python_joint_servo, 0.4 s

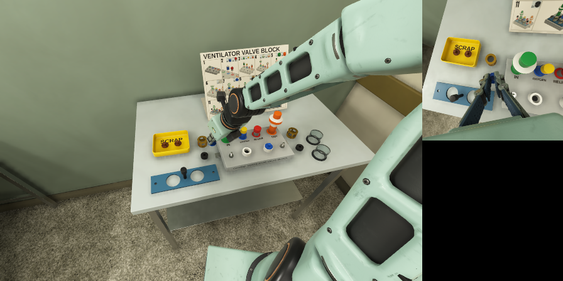R joints 35 13 59 133 -6 14 -16, 442 195 111, 36 31 -88, 67 -74 1, 11. Torso joints 327. Base. Camera -3 145 611, 65 8 -75, 13 -99 0
arm.servo_j([0.613, 0.229, 1.021, 2.317, -0.104, 0.240, -0.287])
arm.gripper.move(0.011)
torso.move(0.327)
base.move(0.000, 0.000, 0.000)

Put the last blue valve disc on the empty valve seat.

arm.servo_j([1.149, 0.263, 1.282, 2.368, 0.147, 0.299, -0.807])
arm.gripper.move(0.008)
